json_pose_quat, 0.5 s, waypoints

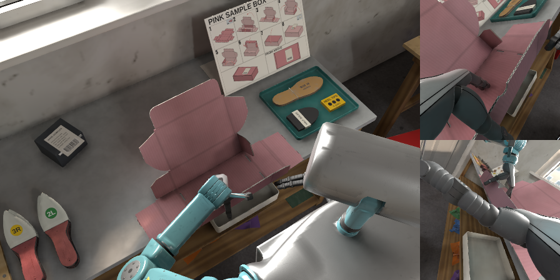R 311 -221 782, 8 18 -98, 56 81 20, 96, tips 122 1 31, 27 143 97, 9 149 107. L 410 23 809, -22 -9 -97, -91 39 17, 96, tips 15 12 123, 21 -105 125, 4 -112 124. Base. Camera -29 344 1931, 49 -29 -82, -51 -86 0
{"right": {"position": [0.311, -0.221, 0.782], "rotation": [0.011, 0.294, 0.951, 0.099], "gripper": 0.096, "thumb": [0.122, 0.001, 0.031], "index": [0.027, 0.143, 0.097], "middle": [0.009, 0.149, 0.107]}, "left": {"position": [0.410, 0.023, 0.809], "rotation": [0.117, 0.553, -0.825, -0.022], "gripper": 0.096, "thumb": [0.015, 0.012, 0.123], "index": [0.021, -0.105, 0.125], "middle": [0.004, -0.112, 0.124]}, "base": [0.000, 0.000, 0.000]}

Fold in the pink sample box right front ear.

{"right": {"position": [0.304, -0.264, 0.807], "rotation": [-0.085, 0.327, 0.940, -0.052], "middle": [0.005, 0.153, 0.102]}, "left": {"position": [0.405, 0.025, 0.800], "rotation": [0.130, 0.552, -0.823, -0.040], "gripper": 0.089, "index": [0.021, -0.106, 0.124], "middle": [0.003, -0.095, 0.127]}}
